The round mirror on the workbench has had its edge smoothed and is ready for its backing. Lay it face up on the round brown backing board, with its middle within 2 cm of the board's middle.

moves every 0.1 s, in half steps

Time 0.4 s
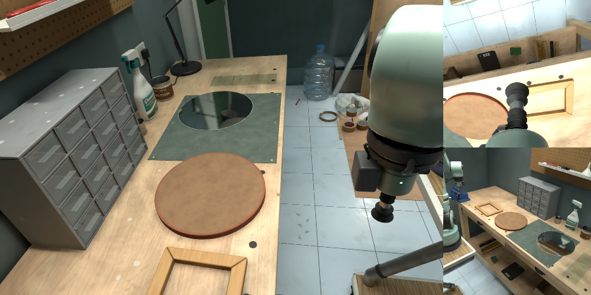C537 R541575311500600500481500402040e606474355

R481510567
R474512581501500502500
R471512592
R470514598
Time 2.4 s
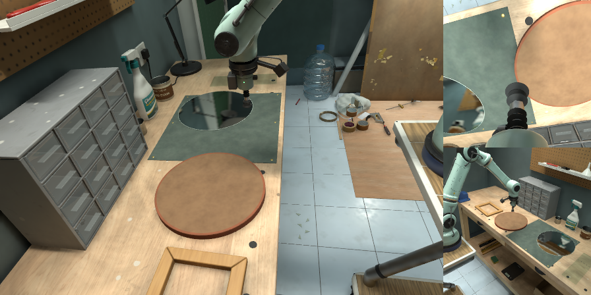C537 R505594420499600501481501402040e570485379

R467520597
R470522598
R470524598
R469528596501500502500e452550552
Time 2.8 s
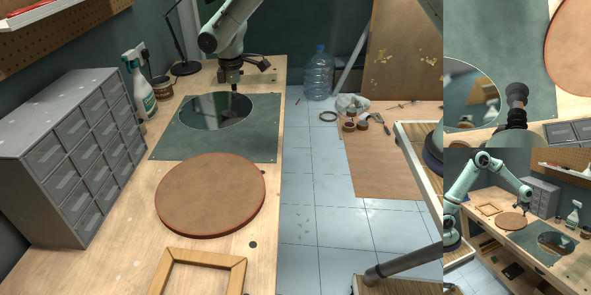C537 R497599442499600501481501402040e559494391

R471530595
R469532593
R471534592
R471536592
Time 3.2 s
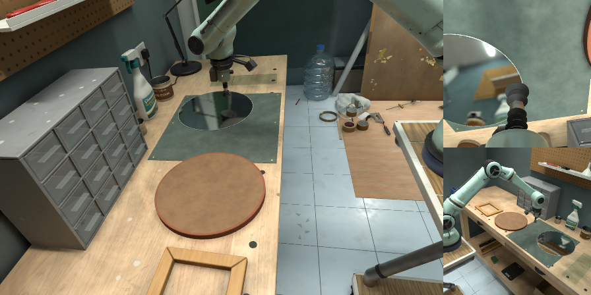C537 R490607464499600501481501402040e549508405

R470540590501500502500
R472542589
R472546589
R472548587
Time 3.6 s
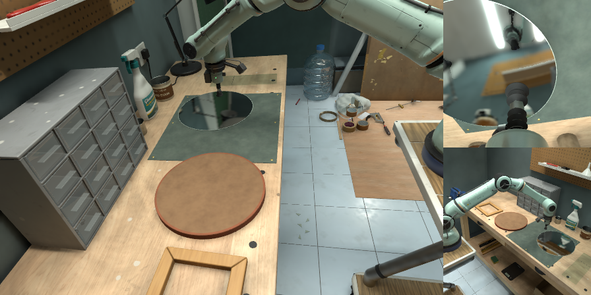C537 R483618484498600502481501402040e543525420

R473550584501500502500
R475548576502500503500
R477544565
R484534549
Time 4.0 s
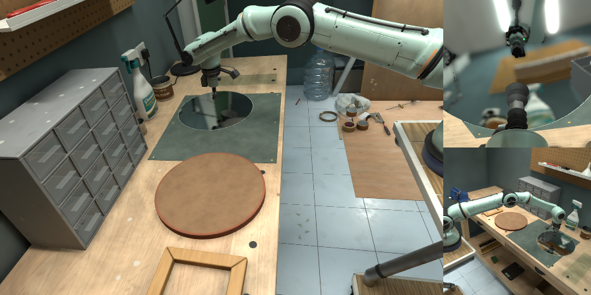C537 R478629500498600502481502402040e540549432

R490524533
R495510518
R499502506
hold
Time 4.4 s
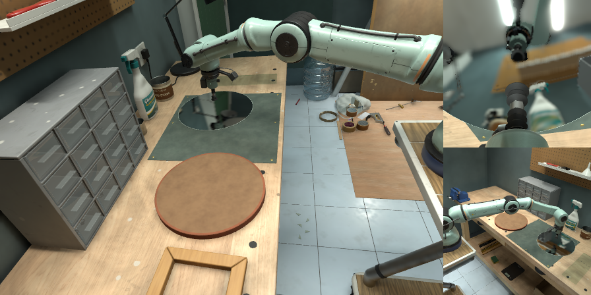C537 R477632504497600502481502402040e540560436

hold
R502496499
hold
R502502499
R502520496
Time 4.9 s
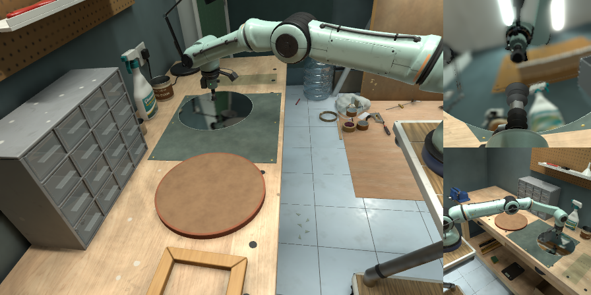C537 R477633504497600502481502402040e540560436

R502536496500500500460
R502538499
R502534499
R501524497
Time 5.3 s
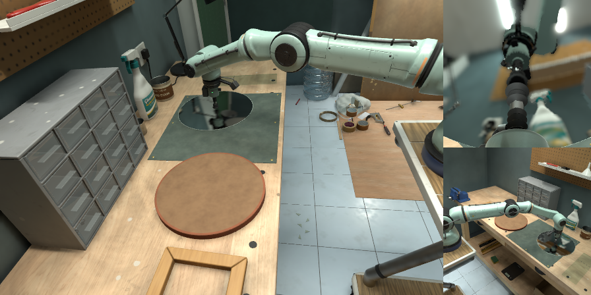C537 R477641504497600502481502402000e540566436

R501516497
R502512499
R503510498
hold
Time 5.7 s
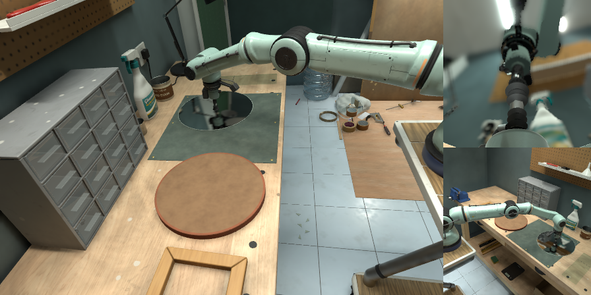C537 R477643504497600502481502402000e540568437

hold
R503502498
R503492498
R502478499
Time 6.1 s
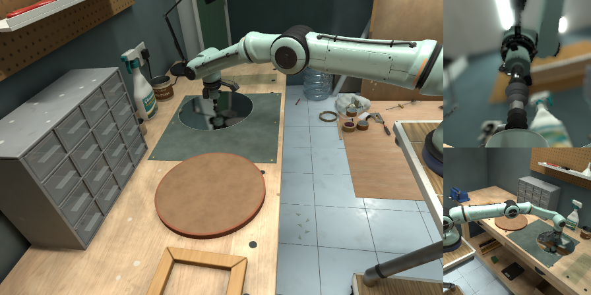C537 R477642504497600502481501402000e540568437

R500462500
R502450499
R502444499
R502450499
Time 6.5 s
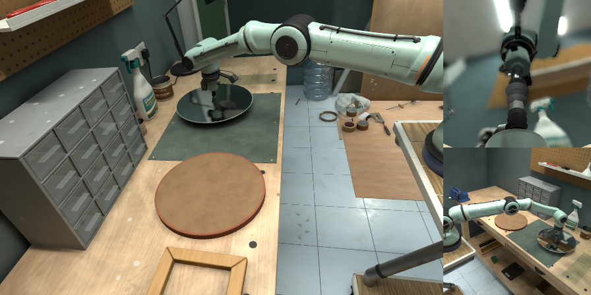C537 R477633504497600502481502402000e540561436

R502466499
R502480499
hold
hold
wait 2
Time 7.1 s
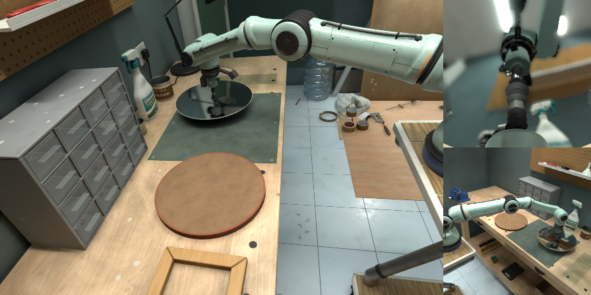C537 R477630504497600502481502402000e541559436

R502492499
R502490499
hold
hold
hold
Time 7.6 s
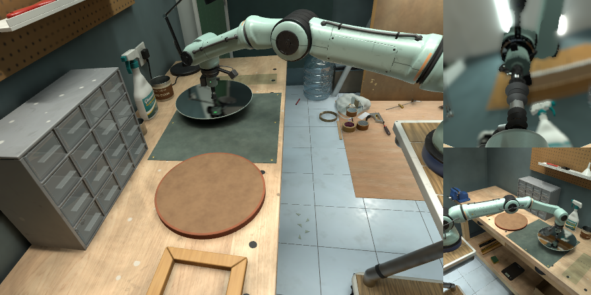C537 R477630504497600502481502402000e541559436

R503494482
R502492463
R500488445
R501490431
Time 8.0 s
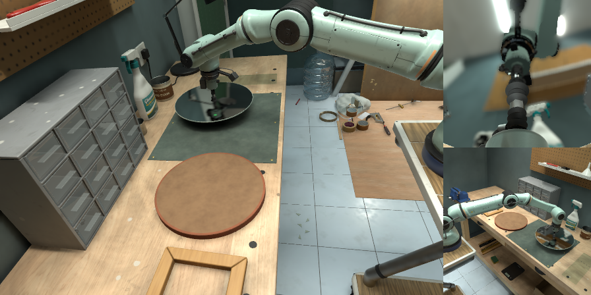C537 R477629497497600502481502402000e540549431

R500490415
R500490403
R501490397e488440429
R500492396500500500500e490448428
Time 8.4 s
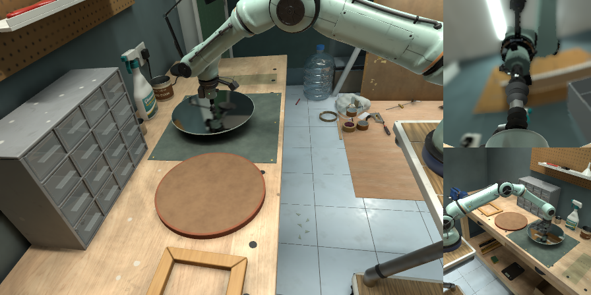C537 R477629476497600502481502402000e537535418

R501492397
R502492399
R499494398
R499496398
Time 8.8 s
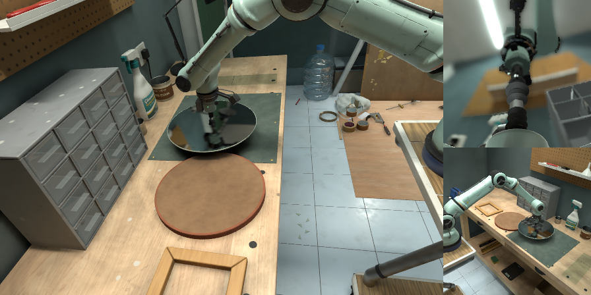C537 R476629453497600503481502402000e537525403

R500496400
R499494398
R501496397
R501498397
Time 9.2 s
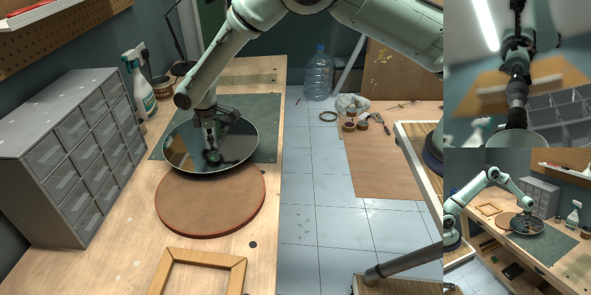C537 R476629431497600503481502402000e537519389

R500500400
R500498400
R499498398
R498500401
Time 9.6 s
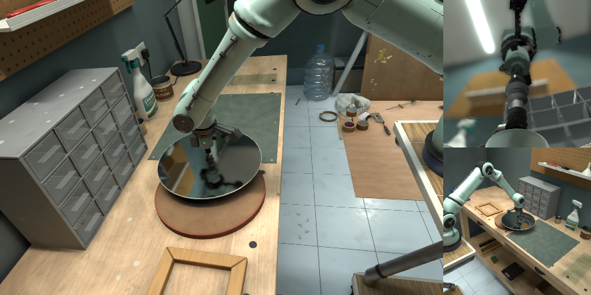C537 R475630408497600503481502402000e537516375

R501500416
R502498432
R502498451
R502498466
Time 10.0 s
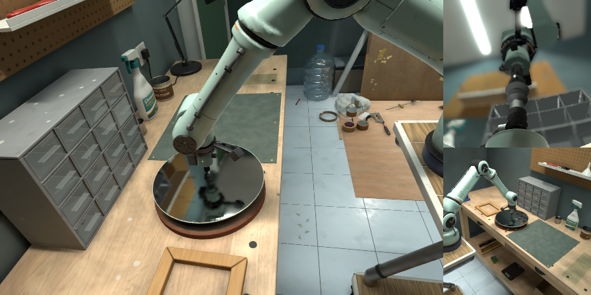C537 R475631393497600503481502402000e538516365

R502496485
R501494494
hold
hold
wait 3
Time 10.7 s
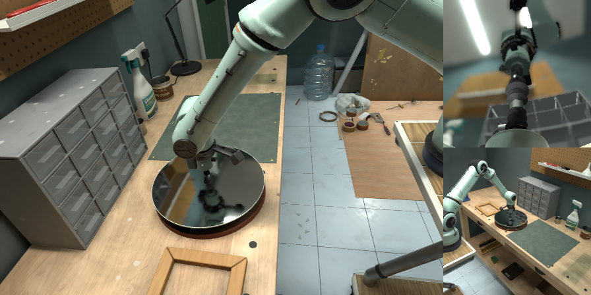C537 R475631390497600502481502402000e539516364

R502496503
hold
hold
hold
R501504497
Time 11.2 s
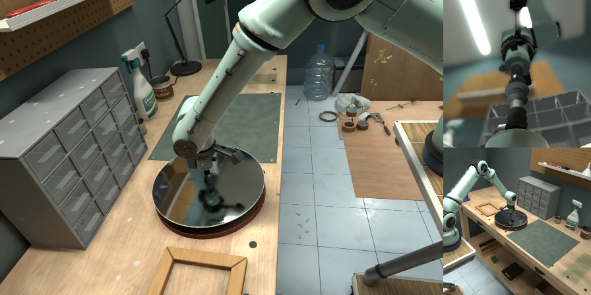C537 R475631391497600502481502402000e538516364

R499516498
R499520498
R502518499
R502514499
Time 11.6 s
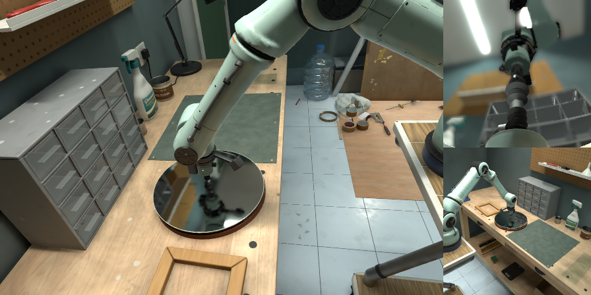C537 R475636390497600502481502402000e536519364

R500510500
R503506501
R503502501
hold
hold
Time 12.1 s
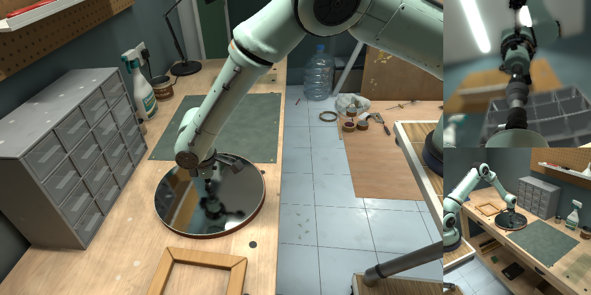C537 R475638391497600502481502402000e535521365

R503502501501500502530
R502498499
R502498499500500500500
R502496499
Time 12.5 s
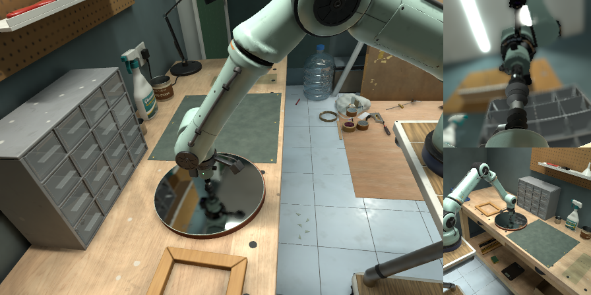C537 R475638391497600503481502402040e535521364

R503486501
R503474501
R502454499
R502436499e525466491
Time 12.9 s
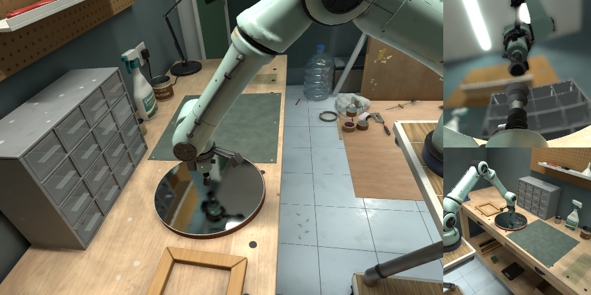C537 R475631391497600503481502402040e538517364

R503422501
R502418499
R503432501
R502454499
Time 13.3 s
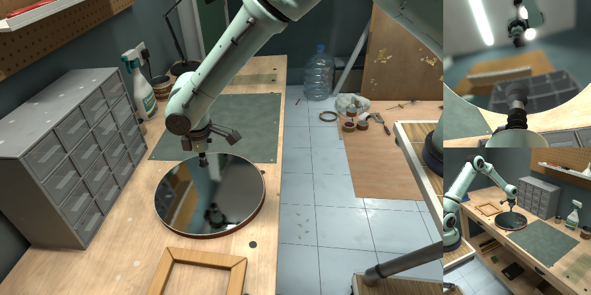C537 R475616391497600503481502402040e545508363

R502478499
R502492499
hold
hold
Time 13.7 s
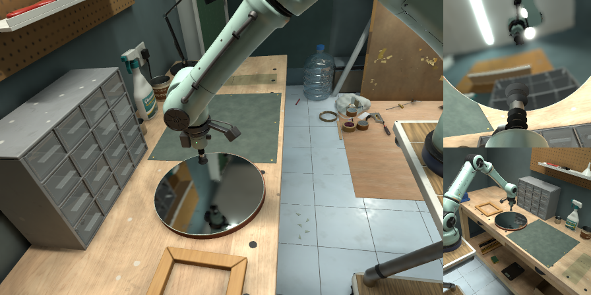C537 R475614390497600503481502402040e546507363

hold
hold
hold
hold
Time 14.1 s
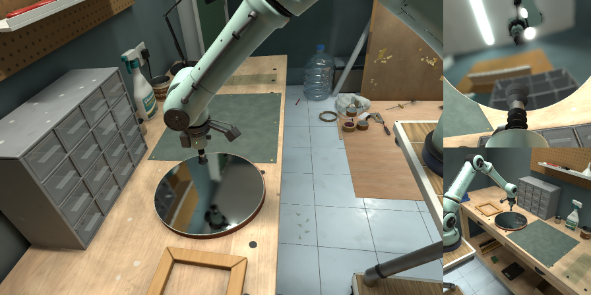C537 R475614390497600503481502402040e546507363

hold
hold
hold
hold
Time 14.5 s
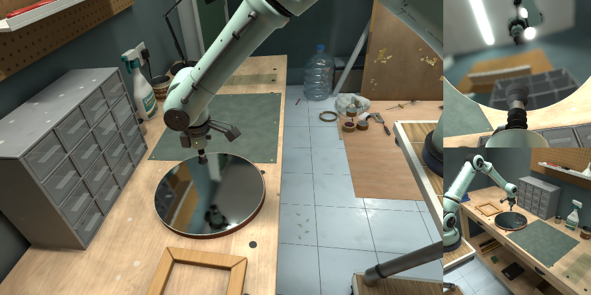C537 R475614390497600503481502402040e546507363

done
